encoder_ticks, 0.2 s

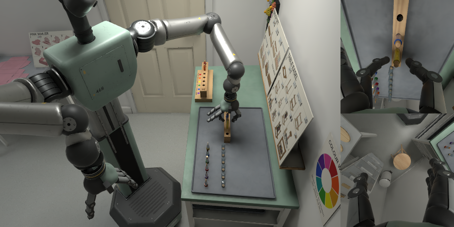R joints 138 44 -131 113 -73 29 61, 488 -273 424, 0 0 -100, 0 100 0, 126, tips 0 -75 145, 23 74 147, 0 74 147, -23 74 147. L joints 67 75 -92 105 -69 -10 -24, 406 433 126, -3 -1 -100, 79 61 -3, 33, tips 0 27 145, 23 -102 129, 0 -24 147, -23 -101 131. Torso joints 930. Base. Camera 932 -333 1114, -57 43 -70, 69 71 -12
3622,2546,559,3330,1212,2375,2740,126,0,-75,145,23,74,147,0,74,147,-23,74,147,2815,2896,999,3238,1263,1929,1770,33,0,27,145,23,-102,129,0,-24,147,-23,-101,131,930,0,0,2048

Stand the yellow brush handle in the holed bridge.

3623,2546,559,3330,1211,2376,2740,126,0,-75,145,23,74,147,0,74,147,-23,74,147,2843,2894,953,3236,1284,1931,1770,25,0,23,145,23,-101,130,0,-19,147,-23,-102,130,929,0,0,2048
